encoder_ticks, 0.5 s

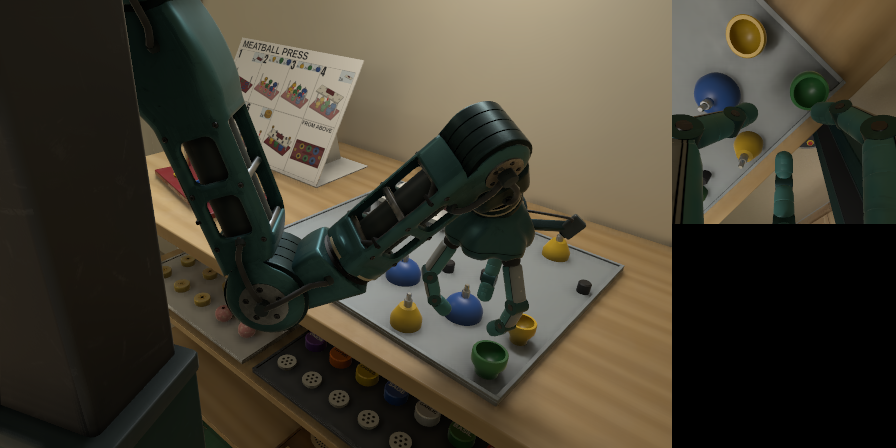R joints 77 11 126 38 -110 141, 225 -315 89, 3 -1 -100, -97 26 -3, 56, tips 0 -36 152, 32 18 152, -31 18 152. Torso joints 701. Base. Camera -317 -308 468, 84 28 -47, 33 -94 3
2919,2176,3486,2485,800,3651,56,0,-36,152,32,18,152,-31,18,152,701,0,0,2048

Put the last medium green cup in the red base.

2954,2204,3407,2458,825,3618,56,0,-36,152,32,19,152,-32,19,152,701,0,0,2048
